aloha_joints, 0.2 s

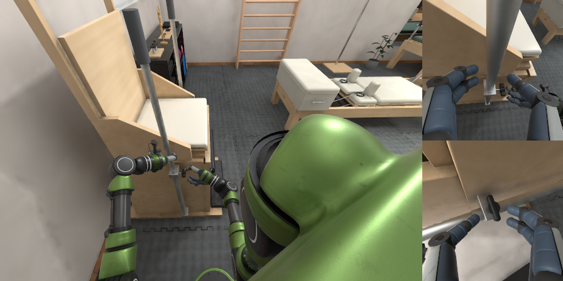R joints 41 -8 83 119 -62 68, 540 -360 693, 88 27 -39, -40 -1 -92, 45, tips 0 -31 145, 12 32 146, -12 31 145. L joints -35 32 80 55 -78 57, 594 -291 878, 49 -65 -59, -80 -61 0, 47, tips 0 33 145, 12 -32 146, -12 -30 146. Torso joints 476. Camera 89 -61 1484, 48 -51 -71, -73 -69 0
[-0.615, 0.553, 1.396, 0.957, -1.362, 0.989, 0.37, 0.000, 0.033, 0.145, 0.012, -0.032, 0.146, -0.012, -0.030, 0.146, 0.710, -0.136, 1.444, 2.080, -1.084, 1.181, 0.36, 0.000, -0.031, 0.145, 0.012, 0.032, 0.146, -0.012, 0.031, 0.145, 0.476]

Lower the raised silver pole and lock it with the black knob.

[-0.596, 0.489, 1.580, 0.950, -1.447, 1.079, 0.40, 0.000, 0.034, 0.145, 0.012, -0.033, 0.147, -0.012, -0.032, 0.146, 0.825, -0.230, 1.579, 2.009, -1.165, 1.278, 0.40, 0.000, -0.033, 0.145, 0.012, 0.033, 0.146, -0.012, 0.033, 0.146, 0.476]
